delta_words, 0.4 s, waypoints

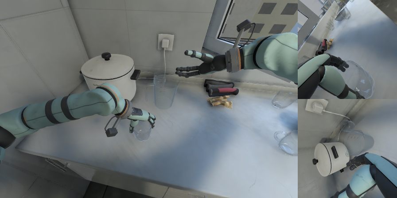R 108 178 348, -99 -11 9, -6 89 45, 76, tips 12 -5 104, 18 84 105, 3 83 105. L -27 405 257, -1 100 2, -95 0 -30, 70, tips 13 3 105, 18 -80 105, 3 -80 106. Base. Head 0 32. Camera 474, 0 70 72, 100 0 0

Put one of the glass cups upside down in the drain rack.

R away 1 close 1t500500500i500500500m500500500 L up 2 tipaway 0 close 19t502464498i499527499m500511499 B500500500 E501500
